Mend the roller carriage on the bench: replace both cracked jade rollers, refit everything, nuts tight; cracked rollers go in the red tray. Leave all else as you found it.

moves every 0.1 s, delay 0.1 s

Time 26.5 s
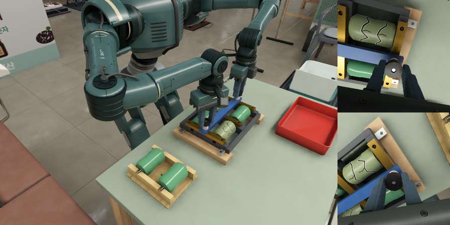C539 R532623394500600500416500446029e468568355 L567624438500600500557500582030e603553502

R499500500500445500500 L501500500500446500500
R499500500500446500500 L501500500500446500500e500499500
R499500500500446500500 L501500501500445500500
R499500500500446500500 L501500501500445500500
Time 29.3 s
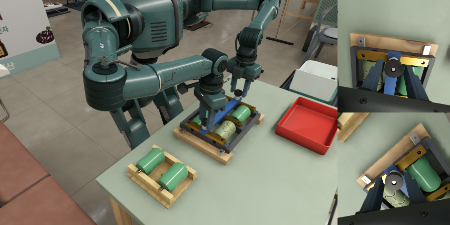C539 R532622394500600499469501595039e469561355 L568623438500600500564500423039e603556503

R500500500500553500500 L500500500500553500500
R500500500500554500500 L500500500500554500500
R500501500500554500500 L500501500500554500500
R500500500500554500500 L500500500500554500500
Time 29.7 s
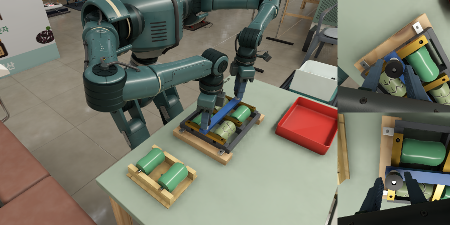C539 R532622394500600500547500588039e469562355 L568624438500600500490500401039e603555502

R500500501500554500500 L500500500500554500500
R500500500500555500500e500499500 L500500500500555500500e500497500
R500500500500555500500 L500500500500555500500
R500500500500554500500 L500499500500554500500
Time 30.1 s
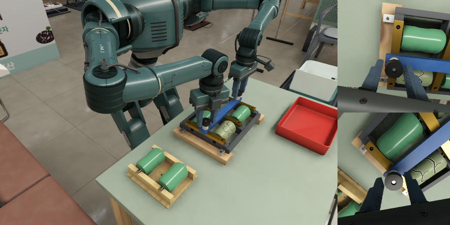C539 R532622394500600500597500524039e468563355 L568624438500600500419500441039e603554503

R500500500500554500500 L500500500500554500500
R500500500500554500500 L500500500500554500500e500497500
R500500500500554500500 L500500500500554500500
R500500500499554500500 L500500500500554500500
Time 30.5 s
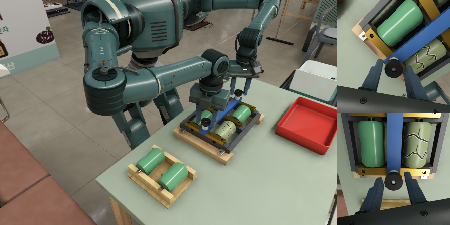C539 R532622394500600500584500445039e468564355 L568624438500600500402500520039e603554503

R500500500499555500500 L500501500500555500500
R500500501500555500500e500502500 L500500500500555500500
R500500500500554500500 L500500500500554500500e500496501
R500499500500554500500 L500499500500554500500
